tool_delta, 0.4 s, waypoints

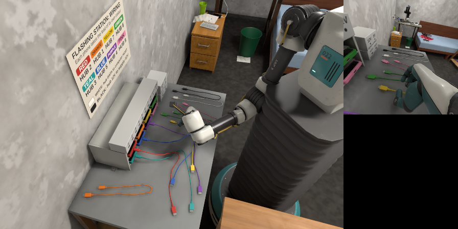R 52 934 759, -38 90 22, 51 0 86, 11, tips 18 29 107, 18 65 108, 7 43 74, -10 40 66, -21 39 60. Base. Camera 1768, 0 76 65, 100 0 0

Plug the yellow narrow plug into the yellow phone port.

R509494549493500513499t500500500i500500500m500499499r500501499l500500500
